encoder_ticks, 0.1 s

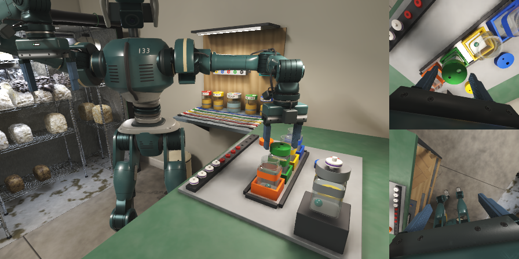R joints 114 37 -88 106 -67 100 -108, 398 -124 316, 0 0 -100, 0 -100 0, 110. L joints 33 87 -35 98 -92 88 -166, 379 510 127, 1 0 -100, -9 100 0, 73. Torso joints 441. Base. Camera 973 294 390, -94 -6 -34, -5 100 -3
3348,2464,1047,3250,1291,3187,816,110,2426,3042,1651,3159,997,3051,165,73,441,0,0,2048

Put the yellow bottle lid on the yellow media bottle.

3348,2463,1046,3250,1291,3187,816,110,2453,3022,1670,3131,986,3098,181,73,440,0,0,2048
